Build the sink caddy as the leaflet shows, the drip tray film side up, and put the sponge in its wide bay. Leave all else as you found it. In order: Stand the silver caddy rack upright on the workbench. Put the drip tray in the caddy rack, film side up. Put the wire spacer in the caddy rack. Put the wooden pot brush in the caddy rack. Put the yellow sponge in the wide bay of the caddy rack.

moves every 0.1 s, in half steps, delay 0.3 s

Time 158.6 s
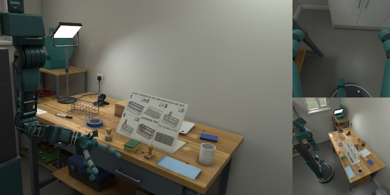C517 R463648482568562460430540441148t500416653i573542653m427542653e361628537

hold
R503492525503492501500
R509478565507478502500
R511466594512468502500
R511462603512466502500
R510460601512466502500
R508458602513464501500
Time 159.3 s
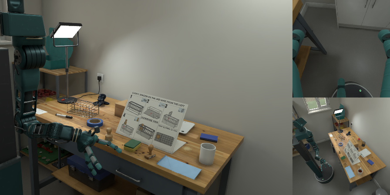C517 R464646488570563466433541437148t500416653i573542653m427542653e360628537

R507456600516462502500
R505456601514462503500
R505454599514464503500
R501452601514464503500
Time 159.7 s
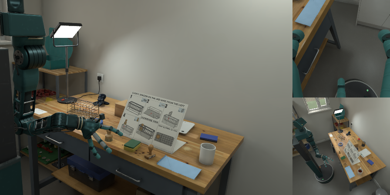C517 R466637512575566492451546426148t500416653i573542653m427542653e359628534

R498450600514462503500
R496450598512462504500
R495448597512462504500
R492448595510462505500
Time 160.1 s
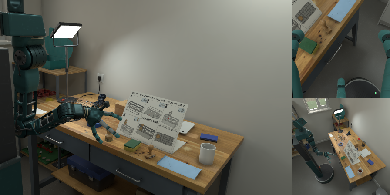C517 R466628533572567517470552420148t500416653i573542653m427542653e363630528

R492448595510460505500
R491446596510460505500
R488446595510462503500
R485444594509462501500
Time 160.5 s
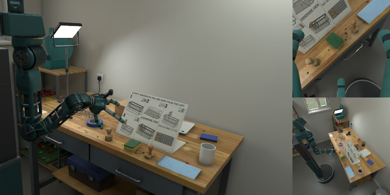C517 R465617554563567539489558419148t500416653i573542653m427542653e374631524

R484444595509460501500
R485442592509460501500
R482442591508462499500
R482440591508462499500
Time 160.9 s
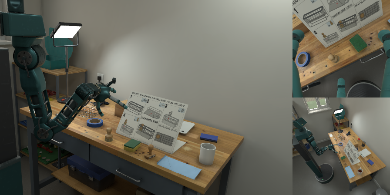C517 R462606574548565558510562422148t500416653i573542653m427542653e390630524

R479440590509462496500
R477438589509464496500
R477438589511464496500
R474436588511466496500
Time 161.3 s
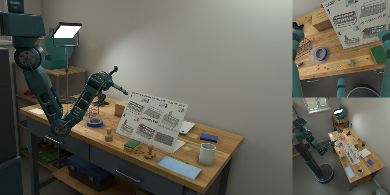C517 R458596590533562571528565430148t500416653i573542653m427542653e407625530

R474436586513466495500
R472436586515468494500
R471438585515470494500
R471436585515472494500
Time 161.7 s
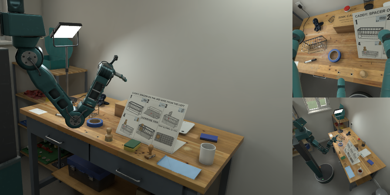C517 R452581611513556582548569445148t500416653i573542653m427542653e419618540

R468436583517472495500
R468436583519474495500
R476454563516480496500
R488476530
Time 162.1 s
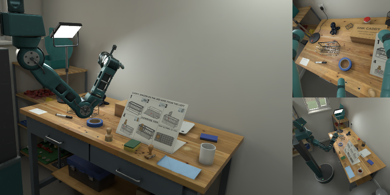C517 R446568629496547588560571464148t500416653i573542653m427542653e426609552

hold
hold
hold
hold
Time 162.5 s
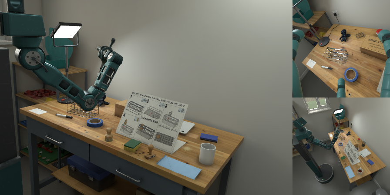C517 R442560640487540591565572477148t500416653i573542653m427542653e428602560

R494536528486504503500t500503500i497498500m503498500
R487570555472510507500t500509500i492496500m508496500
R481588567467514509500t500512500i490494500m510494500
R481588566468516506500t500510500i491495500m509495500
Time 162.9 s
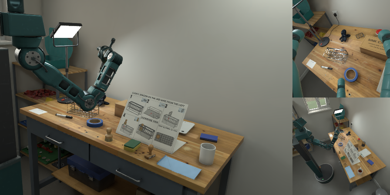C517 R442560640487540591565572477148t500416653i573542653m427542653e428603560

R481588566472518505500t500507500i491495500m509495500
R481586566473520502500t500505500i491495500m509495500
R483586567477520501500t500505500i491495500m509495500
R484580562481518497500t500506500i491495500m509495500
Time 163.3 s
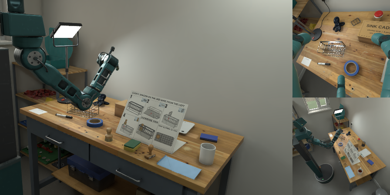C517 R439578653493559580558568455126t500429653i561535653m439535653e422604566

R490552540488512498500t500507500i490494500m510494500
R496520517t500508500i490494500m510494500
Rt500508500i490494500m510494500
Rt500508500i490494500m510494500
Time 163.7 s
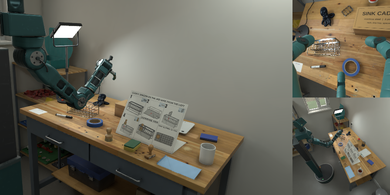C517 R436594664501570571552561440107t500435653i552530653m448530653e413606572

Rt500508500i490494500m510494500
Rt500508500i489494500m511494500
Rt500511500i489494500m511494500
R500500500t500512500i489494500m511493500
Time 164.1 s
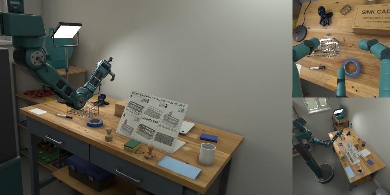C517 R435597666503571570550559437079t500446653i538522653m462522653e412606572

Rt500512500i495497500m505497500 B503500505
Rt500513500i495497500m505497500 B509500518
R501500502t500513500 B518501535
R498504507t500505498i491495497m509495497 B526501551
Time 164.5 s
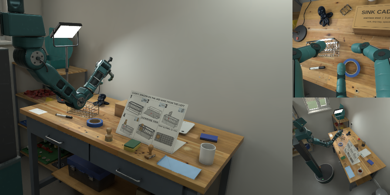C517 R435597666503571570550559437054t500457653i527516653m473516653e412606572

Rt500501499i499499499m501499499 B532502561
R497506510t500502500 B536502569
Rt500504501 B538503574
Ri501501501 B538503574
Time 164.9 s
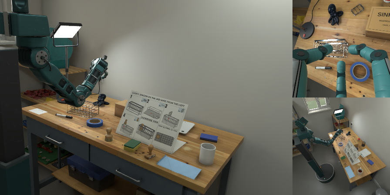C517 R422596679496571570557560443033t500472652i520511652m480511652e409606582

B536502569
B531502558
B525501548
R501498497 B517501533
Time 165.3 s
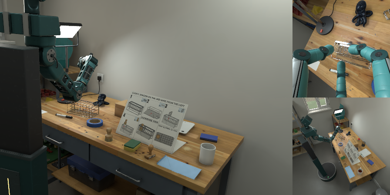C517 R391597701481571567567559456034t500475653i522513652m478513652e399606602

R502496495502500499500 B508500516
R506494493
hold
hold
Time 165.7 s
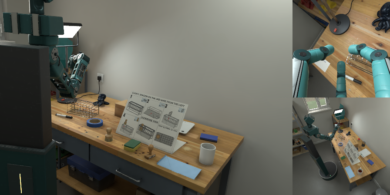C517 R371597712473572565572559464034t500475653i522513653m478513652e390606616

hold
hold
hold
hold
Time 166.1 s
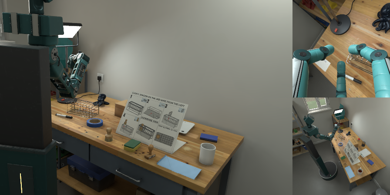C517 R372596711473571565572559465034t500475653i522513653m478513652e390606616

hold
hold
hold
R518540508493512492500
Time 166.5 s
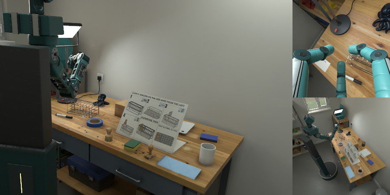C517 R371597711473571565573559465034t500475653i522513653m478513652e390606616

R536580514486524486500
R544604515482530481500
R543602511483530479500
R543602507481528479500
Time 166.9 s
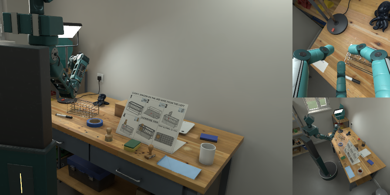C517 R373599712476572565573558462034t500475653i522513653m478513652e390607616

R542604503479528480500
R541604501479526478500
R537598496479524478500
R526562496486516486500
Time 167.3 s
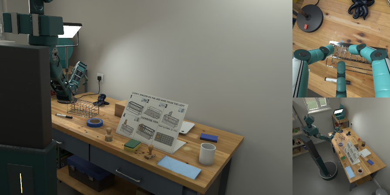C517 R384623714502583556568540439034t500475653i522513653m478513652e387610612

hold
hold
hold
hold
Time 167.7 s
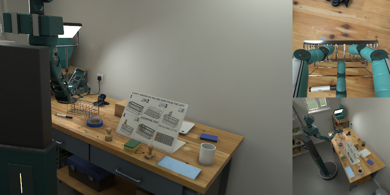C517 R391639713519588543563523426034t500475653i522513653m478513652e384611612

R501528513
R504554526498498501500
R506562532
R509554529501498502500
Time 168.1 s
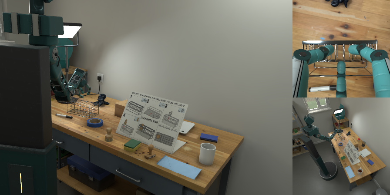C517 R391639713519588544563524426034t500475653i522513653m478513652e384611612

R509548522
R507542519
R507536517
R507532517
